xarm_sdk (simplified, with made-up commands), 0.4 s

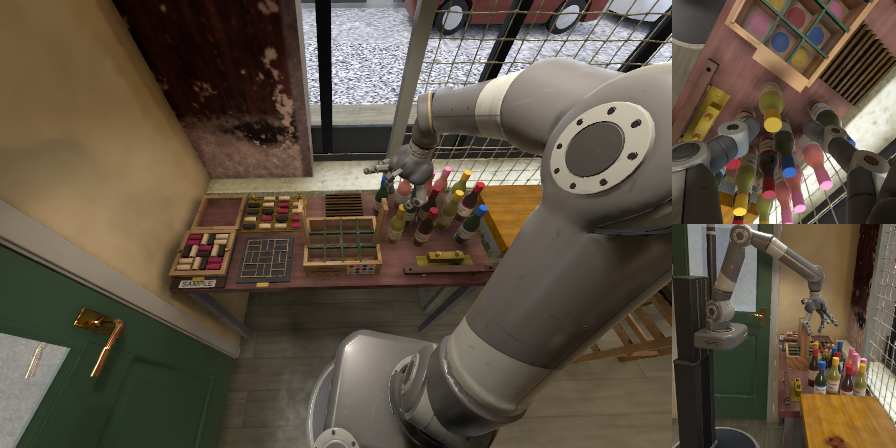R 557 75 1115, 7 8 -99, 69 71 11, 47, tips 0 -39 176, 30 124 157, 0 31 178, -30 125 157. Base. Camera 12 170 1663, 59 11 -80, 18 -98 0
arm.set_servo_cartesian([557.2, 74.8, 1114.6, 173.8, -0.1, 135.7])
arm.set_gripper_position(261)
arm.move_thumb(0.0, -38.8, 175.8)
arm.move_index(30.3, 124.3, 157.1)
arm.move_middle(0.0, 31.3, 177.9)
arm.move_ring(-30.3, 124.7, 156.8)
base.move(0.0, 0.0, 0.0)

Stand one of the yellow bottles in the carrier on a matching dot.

arm.set_servo_cartesian([570.4, 52.9, 1089.8, 174.1, -0.1, 123.8])
arm.set_gripper_position(229)
arm.move_thumb(0.0, -33.6, 175.2)
arm.move_index(30.3, 125.2, 157.2)
arm.move_middle(0.0, 31.3, 178.3)
arm.move_ring(-30.3, 124.9, 156.8)
